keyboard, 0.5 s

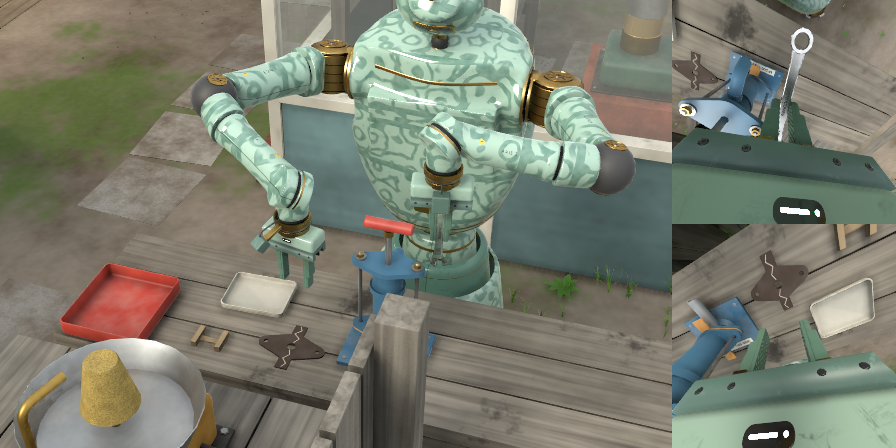R -97 1158 1370, 1 100 1, -87 0 49, 44. L 176 1053 1365, 1 100 1, 99 0 -15, 13. Base. Camera 1316, -1 60 80, 100 2 0

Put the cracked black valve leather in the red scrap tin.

R> a5 f74 s11 q9 L> w1 x13
